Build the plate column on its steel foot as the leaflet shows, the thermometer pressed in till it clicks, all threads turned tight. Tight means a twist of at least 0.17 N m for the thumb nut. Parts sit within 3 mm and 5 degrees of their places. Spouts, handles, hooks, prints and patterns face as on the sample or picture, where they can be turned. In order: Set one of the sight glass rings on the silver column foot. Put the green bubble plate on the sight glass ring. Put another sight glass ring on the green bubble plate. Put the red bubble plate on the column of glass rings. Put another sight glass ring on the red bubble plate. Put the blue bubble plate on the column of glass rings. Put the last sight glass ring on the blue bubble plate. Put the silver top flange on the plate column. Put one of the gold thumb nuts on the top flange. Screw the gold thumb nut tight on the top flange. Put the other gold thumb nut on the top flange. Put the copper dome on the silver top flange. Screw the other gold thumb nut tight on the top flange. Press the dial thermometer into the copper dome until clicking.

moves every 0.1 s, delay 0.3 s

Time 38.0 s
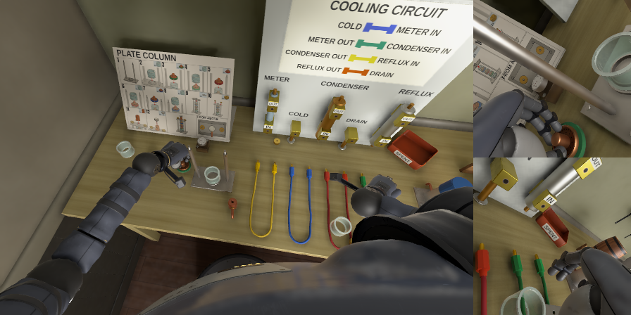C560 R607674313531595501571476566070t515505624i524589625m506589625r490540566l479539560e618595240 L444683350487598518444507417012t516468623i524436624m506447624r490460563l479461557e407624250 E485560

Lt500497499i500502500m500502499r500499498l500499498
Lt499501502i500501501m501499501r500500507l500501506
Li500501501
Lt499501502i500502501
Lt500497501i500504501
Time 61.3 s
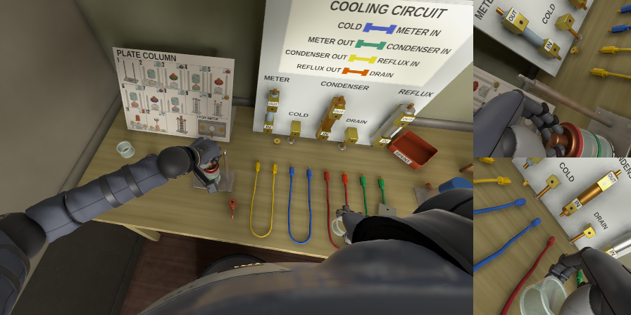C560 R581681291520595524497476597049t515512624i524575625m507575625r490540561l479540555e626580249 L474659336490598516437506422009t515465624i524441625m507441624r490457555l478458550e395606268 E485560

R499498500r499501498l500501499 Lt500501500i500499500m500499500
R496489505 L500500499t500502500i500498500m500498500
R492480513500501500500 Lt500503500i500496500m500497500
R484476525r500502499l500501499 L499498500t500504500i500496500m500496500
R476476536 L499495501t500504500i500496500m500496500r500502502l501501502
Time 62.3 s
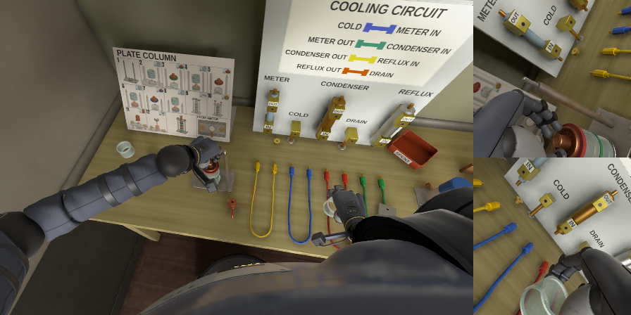C560 R571669305520595523498477597049t515512624i524575625m506575625r490543556l478542551e626581254 L474656336490598516437506422023t514472624i524434625m507434624r490458558l478459552e394605268 E485560

R464479537 L487455505500491501500r500501503
R463478535500499500500 L478463505500491501500r500500502
R462478533 L469476506500492500500r500500502l500500502
R461478531500498500500 L460493507500494500500
R460477530e464527531 L454507508501495501500l501500501e475491479
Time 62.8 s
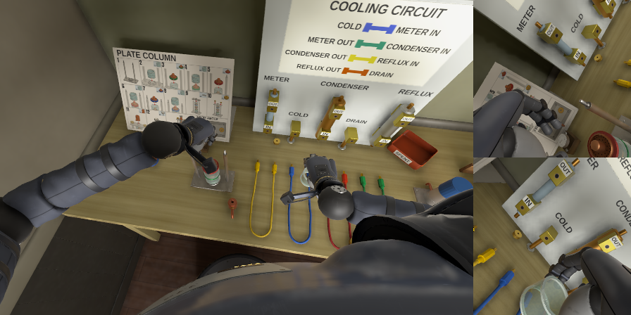C560 R553658327520595523497478597049t515512624i524575625m506575625r490543556l478542551e616598261 L470634338488598515446506416029t515475624i524431626m507431625r490460564l478460557e392598273 E485560

R459476527500498500500 L454518509501496501500l501501501
R458476525500498500500 L456525510500497500500
R456476522500498500500t500519498 L459531511500497500500
R455475519500497501500 L462533512
R454476514500497501500 L465535512
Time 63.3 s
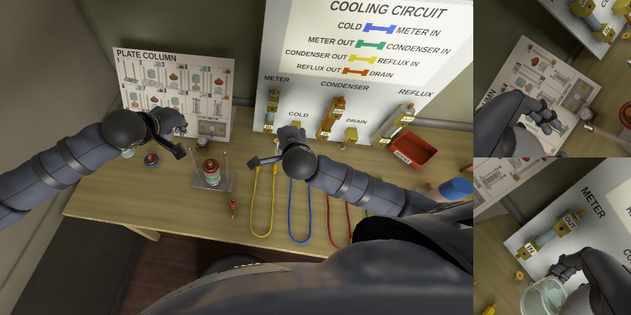C560 R531646344520595523494478597049t515512624i524575625m506575625r490543556l478542551e597615276 L449632342485598515456507410029t515475624i524431626m507431625r490460566l479461559e381593265 E485560

R452477510500496500500e453503529 L466536512501499500500
R450480504500495500500e454500526 L468538513
R450484498500495500500e455500519 L469539514
R450492488500494500500e459502509 L471540513500499501500
R453502480500492501500e467503501 L474539513
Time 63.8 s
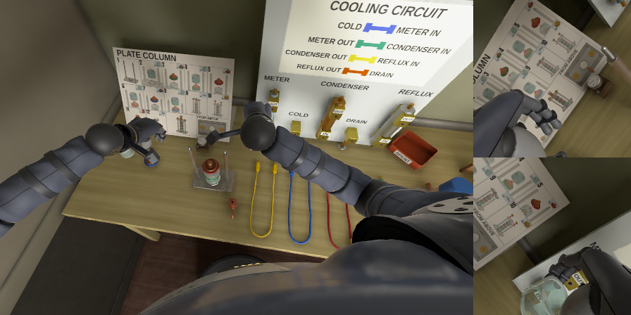C560 R506633353518596523489479597049t514512624i524575625m506575625r490543556l478542551e571621292 L429650349485598514459507409029t515475624i524431626m507431625r490460566l479461560e377594257 E485560

R462515476500491501500 L481534510501500500500
R471527474500491500500 L487526507
R481536476500490500500 L494514504
R488541480500490501500 L499504501
R495539486500491501500e515505488
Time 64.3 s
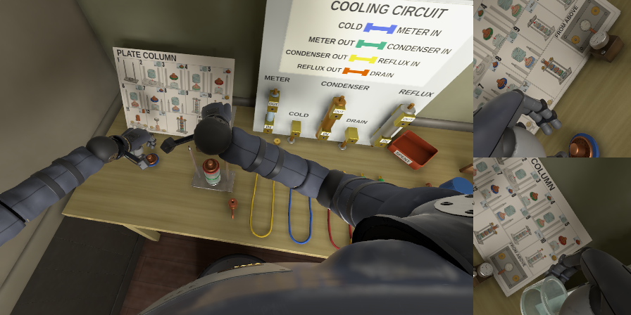C560 R481631346515596525476479595049t514512624i524575625m506575625r490543556l478542551e552622296 L414671356484598514460507409029t515475624i524431626m507431625r490460566l479461560e381598259 E485560

R498533492500493500500e514502493
R500519497500496500500 L500500500
R500506499
hold
hold
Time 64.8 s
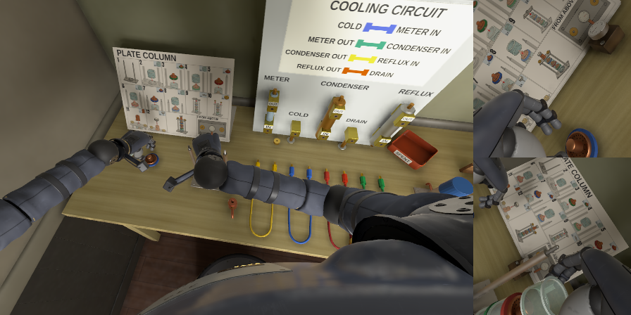C560 R474651337511596527461479590049t514512624i524575625m506575625r490543556l478542551e556626289 L412674357484598515460507409029t515475624i524431626m507431625r490460566l479461560e381599260 E485560

hold
hold
R501504500499500501500 L501508500
R501509500498500502500 L501517500t500497501i499503500m500503500
R501511500 L501520499t500497500i499503499m500502499
R500509500 L500518500t500498500i500502500m500502500
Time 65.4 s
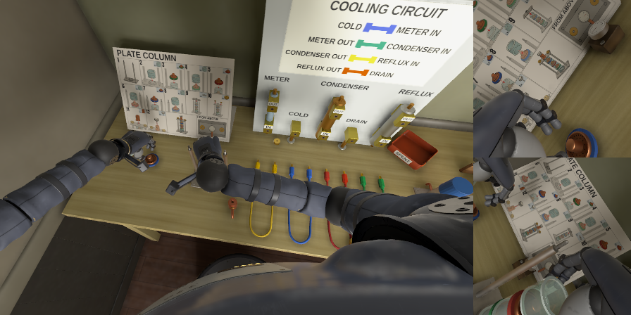C560 R474653337511596527460479589049t514512624i524575625m506575625r490543556l478542551e557626288 L412675357484598515460507409029t515475624i524431626m507431625r490460566l479461560e382599259 E485560

R500505500 L500511500
hold
hold
Lt500498501i500505500m500504500
Lt500497501i500506500m500505500
